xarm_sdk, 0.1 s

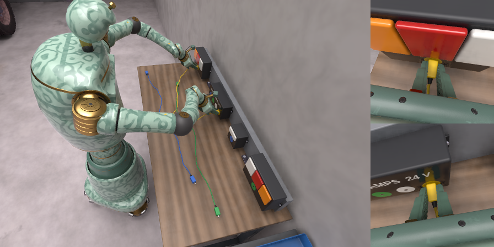R 641 -13 60, 70 0 -71, 1 -100 0, 17. L 642 430 60, 69 13 -71, -1 -98 -19, 16. Base. Camera 239 -744 886, 19 62 -76, 97 -23 6
right.set_servo_cartesian([641.1, -13.3, 59.5, 179.8, -44.5, 0.5])
right.set_gripper_position(128)
left.set_servo_cartesian([641.8, 429.6, 60.1, -165.3, -42.8, -10.4])
left.set_gripper_position(127)
base.move(0.0, 0.0, 0.0)

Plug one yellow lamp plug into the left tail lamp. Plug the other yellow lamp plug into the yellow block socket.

right.set_servo_cartesian([654.6, -13.3, 59.3, 179.9, -45.4, 0.5])
right.set_gripper_position(0)
left.set_servo_cartesian([654.9, 429.7, 60.7, -165.1, -43.7, -10.6])
left.set_gripper_position(0)
base.move(0.1, 0.0, 0.0)
